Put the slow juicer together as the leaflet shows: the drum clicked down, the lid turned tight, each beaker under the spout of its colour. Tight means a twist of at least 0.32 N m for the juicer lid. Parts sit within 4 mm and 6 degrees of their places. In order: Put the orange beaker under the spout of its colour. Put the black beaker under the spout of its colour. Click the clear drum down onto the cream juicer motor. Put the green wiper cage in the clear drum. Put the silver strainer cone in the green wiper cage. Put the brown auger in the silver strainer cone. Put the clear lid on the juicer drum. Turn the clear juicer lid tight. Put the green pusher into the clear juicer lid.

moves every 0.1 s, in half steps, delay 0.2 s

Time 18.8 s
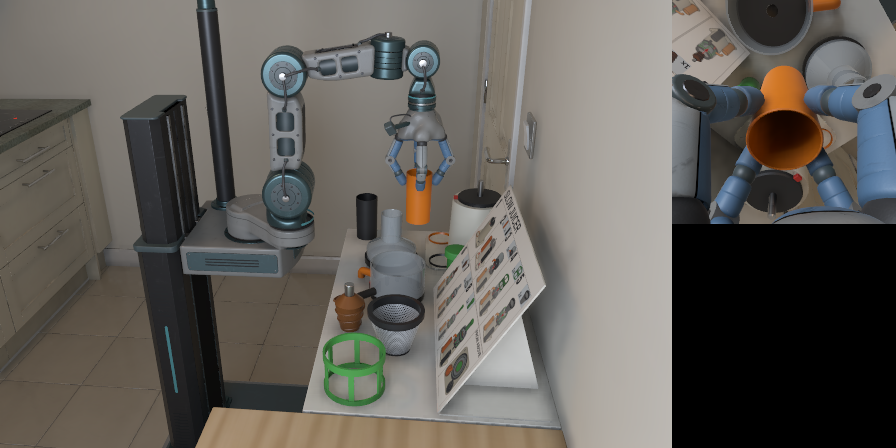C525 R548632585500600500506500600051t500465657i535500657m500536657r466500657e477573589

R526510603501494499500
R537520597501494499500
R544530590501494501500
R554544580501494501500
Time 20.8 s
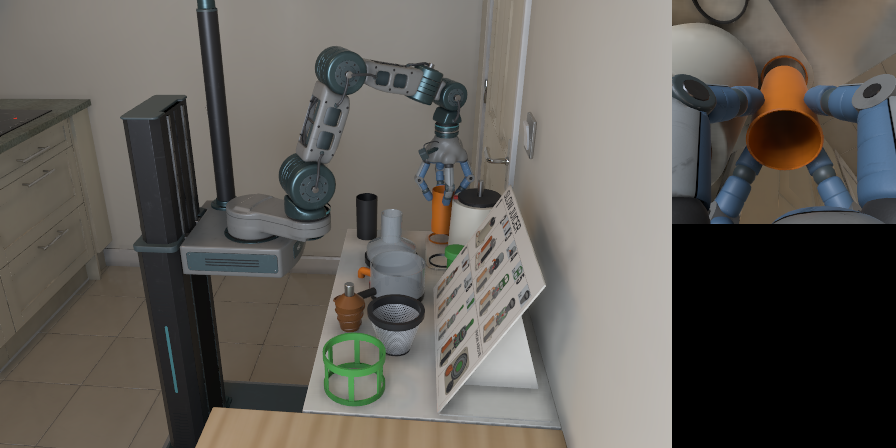C525 R571662631500600500496500600051t500465657i535500657m500536657r466500657e505577607

R499526499
R500516500
R500506500m501482493
hold
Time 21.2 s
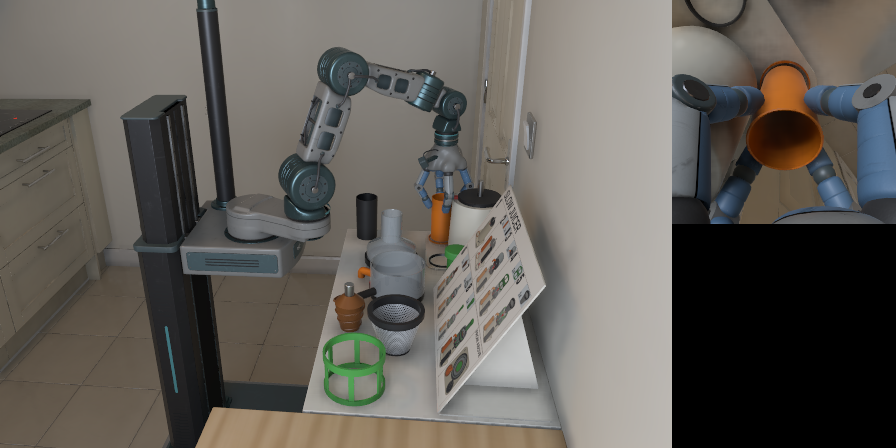C525 R570668630500600500496500600051t500465657i535500657m500536657r466500657e507577607

Rm501482493
Rt500508497i487500495m501486495r512500496
R500498500t500503499i495500499m500495499r504500499
R500496500t500499500i501500500m500501500r499500500
R500496500t500497500i503500500m500503500r497500500
R500494500t500495500i505500500m500505500r495500500
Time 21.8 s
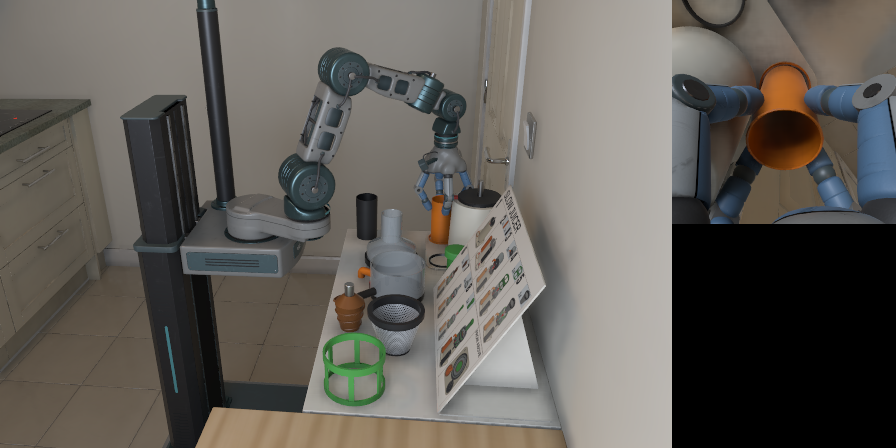C525 R570669630500600500496500600052t500465657i536500657m500536657r465500657e507577607

R500486500t500491500i509500500m500509500r490500500
R500476500i507500500m500507500r492500500
R500468500
R499464501
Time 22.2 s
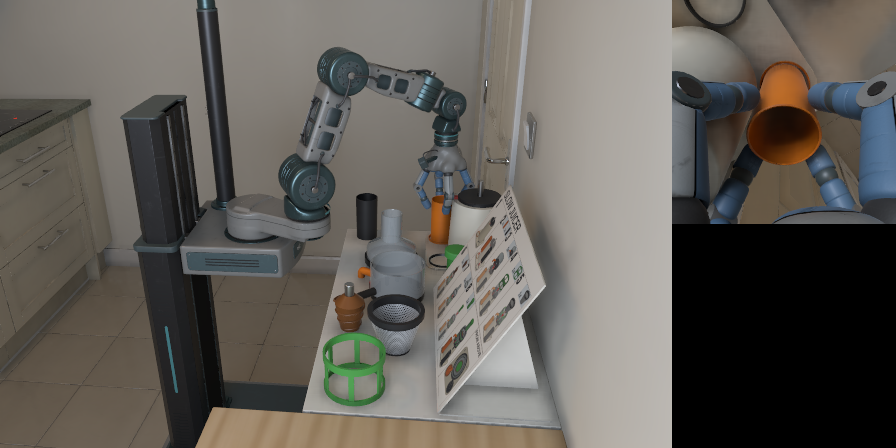C525 R570667630500600500496500600063t500459657i541500657m500541657r460500657e506577607

R485462507
R468462516500502500500
R441466527500504500500
R419474533499504501500
